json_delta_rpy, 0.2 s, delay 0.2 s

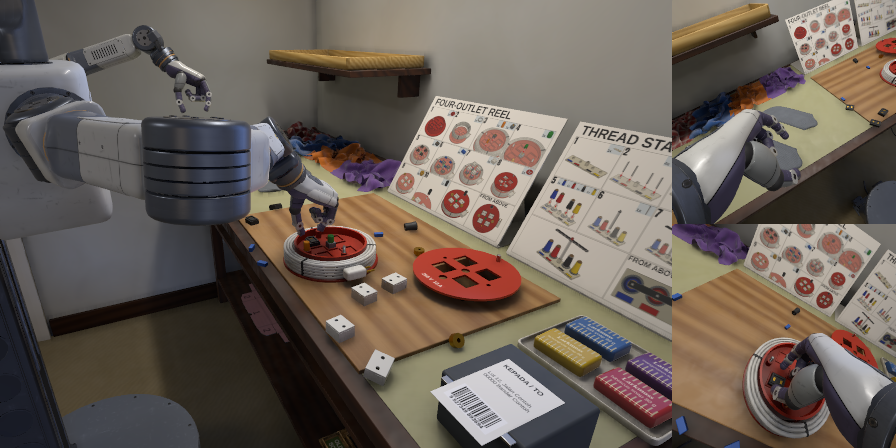R 463 -243 870, 2 20 -98, 100 -8 0, 15, tips 15 25 124, 15 68 125, 6 43 73, -10 40 64, -21 39 58. L 422 359 1030, -10 -36 -93, -97 23 2, 27, tips 15 -14 124, 21 -77 125, 6 -34 76, -9 -32 67, -20 -34 61. Base. Camera 69 -959 1225, 49 78 -39, 85 -53 0

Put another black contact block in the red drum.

{"right": {"position": {"x": -5.1, "y": 40.9, "z": 1.7}, "rotation": {"roll": -6.6, "pitch": 0.3, "yaw": 2.3}, "grip": 0.15}}
